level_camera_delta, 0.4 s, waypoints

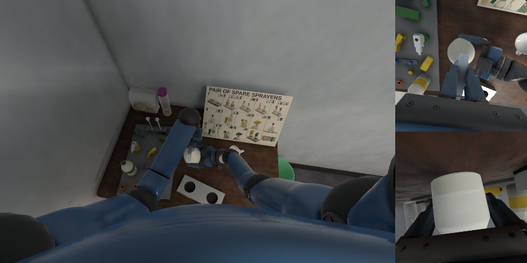R -32 943 360, -86 47 20, -23 0 -97, 91. L -28 790 360, 0 100 0, 98 0 -19, 18. Base. Camera 990, 0 88 47, 100 0 0

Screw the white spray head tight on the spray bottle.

R500500500500500500490 L500500500500509500482 B500500500
